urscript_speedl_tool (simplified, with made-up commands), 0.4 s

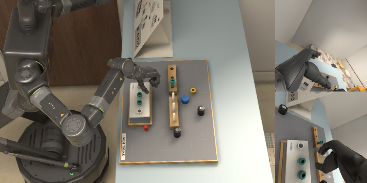R -46 1498 1236, 21 96 -20, 68 1 74, 33, tips 15 23 124, 24 70 126, 7 71 125, -10 40 66, -21 39 59. L -21 1222 1636, 22 24 -94, -97 -5 -24, 96, tips 15 12 123, 21 -106 124, 4 -106 125, -13 -107 122, -28 -104 102. Base. Camera 1637, -5 77 63, 100 7 0

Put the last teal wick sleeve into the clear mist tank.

right: speedl(in_tool([-0.030, 0.196, 0.014, -0.09, -0.09, -0.28]), a=5)
right: rq_move(167)
right: set_thumb([0.000, 0.000, 0.000])
right: set_index([0.000, 0.000, 0.000])
right: set_middle([0.000, 0.000, 0.000])
right: set_ring([0.000, 0.000, 0.000])
right: set_little([0.000, 0.000, 0.000])
left: speedl(in_tool([0.000, 0.000, -0.001, 0.00, 0.00, 0.00]), a=5)
left: rq_move(0)
left: set_thumb([0.000, 0.000, 0.000])
left: set_index([0.000, 0.000, 0.000])
left: set_middle([0.000, 0.000, 0.000])
left: set_ring([0.000, 0.000, 0.000])
left: set_little([0.000, 0.000, 0.000])
set_base([0.000, 0.000, 0.000])
